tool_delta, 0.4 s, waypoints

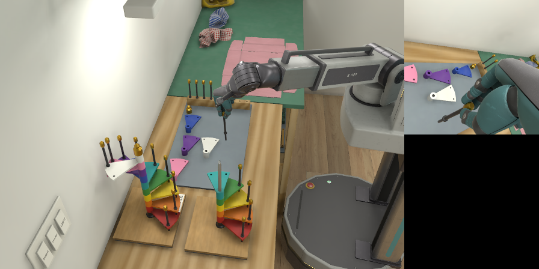R 39 864 1063, 5 100 1, -53 2 85, 5, tips 15 38 122, 23 58 122, 7 59 123, -8 29 64, -17 31 56. Base. Camera 1966, -3 67 74, 100 4 0

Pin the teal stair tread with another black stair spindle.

R582366475500505489495t500510496i499497499m499494497r500500500l501500501 B500500500
